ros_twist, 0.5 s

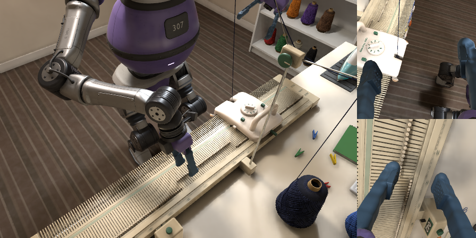R 611 -331 845, 34 8 -94, 94 0 34, 44. L 436 107 1038, 7 -82 -57, -87 -33 37, 100. Camera 902 -601 1495, -51 42 -75, 63 77 0

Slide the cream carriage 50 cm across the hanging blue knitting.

right_twist: {linear: {x: -0.008, y: 0.211, z: 0.085}, angular: {x: 0.34, y: 0.00, z: 0.13}}
right_gripper: {position: 0.044}
left_twist: {linear: {x: 0.000, y: 0.000, z: 0.000}, angular: {x: 0.00, y: 0.00, z: 0.00}}
left_gripper: {position: 0.100}
